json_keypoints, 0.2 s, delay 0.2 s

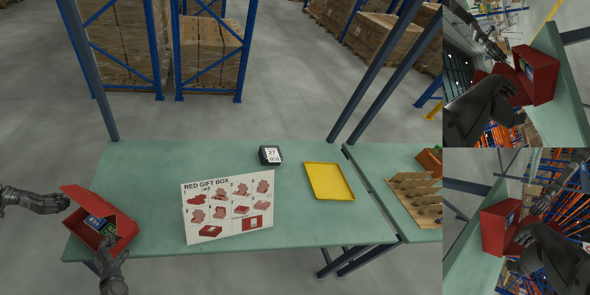R 408 -195 129, 85 2 -52, -3 100 0, 46, tips 15 17 124, 21 78 126, 4 78 125, -12 78 122, -27 80 109. L 496 129 145, 78 -38 -50, 44 90 1, 46, tips 15 -17 124, 21 -77 125, 4 -78 125, -12 -77 122, -27 -80 109. Base. Camera 197 -574 1014, 69 13 -71, 28 -96 9
{"right": {"points": [305.2, -197.9, 191.3, 408.6, -228.0, 128.9, 406.9, -162.0, 129.1], "thumb": [15.4, 16.6, 124.4], "index": [21.0, 77.6, 125.6], "middle": [4.2, 77.5, 125.2], "ring": [-12.1, 78.2, 121.6], "little": [-27.1, 80.2, 108.9]}, "left": {"points": [403.0, 174.9, 204.7, 510.9, 158.7, 145.0, 481.7, 99.7, 144.5], "thumb": [14.5, -16.6, 124.2], "index": [20.7, -77.5, 125.2], "middle": [4.1, -77.6, 125.2], "ring": [-12.2, -77.3, 122.0], "little": [-27.4, -79.6, 109.4]}, "base": [0.0, 0.0, 0.000]}

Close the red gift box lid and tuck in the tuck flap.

{"right": {"points": [330.4, -170.7, 206.9, 432.1, -209.0, 146.2, 435.4, -143.2, 146.0], "thumb": [15.4, 16.3, 124.4], "index": [21.1, 77.4, 125.6], "middle": [4.2, 77.3, 125.2], "ring": [-12.1, 77.9, 121.5], "little": [-27.2, 80.0, 108.9]}, "left": {"points": [419.0, 150.0, 210.2, 527.0, 133.9, 150.5, 497.7, 74.8, 149.9], "thumb": [14.6, -16.7, 124.3], "index": [20.7, -77.3, 125.5], "middle": [4.1, -77.2, 125.4], "ring": [-12.2, -77.4, 122.0], "little": [-27.4, -79.7, 109.4]}, "base": [-0.1, 0.0, 0.000]}
